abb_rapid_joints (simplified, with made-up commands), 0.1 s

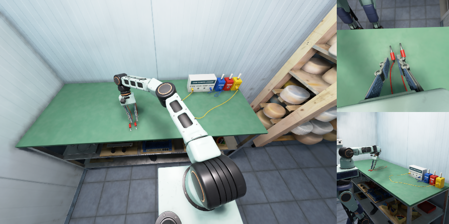R joints -12 90 75 45 -60 100 -139, 469 346 48, -45 -11 -89, -26 97 2, 27. Torso joints 406. Base. Head -4 52. Camera -5 130 716, 61 -4 -79, -7 -100 0
MoveAbsJ [-12.1,89.6,74.6,45.2,-60.1,99.7,-139.3], v10, fine, tool0;
g_MoveTo 26.7;
Set_torso [406.3];
Set_base [0.0,0.0,0.0];
Set_head [-4.0,52.0];

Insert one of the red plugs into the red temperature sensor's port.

MoveAbsJ [-11.3,91.1,76.0,46.6,-62.1,99.1,-138.4], v60, fine, tool0;
Set_base [0.1,0.0,0.0];
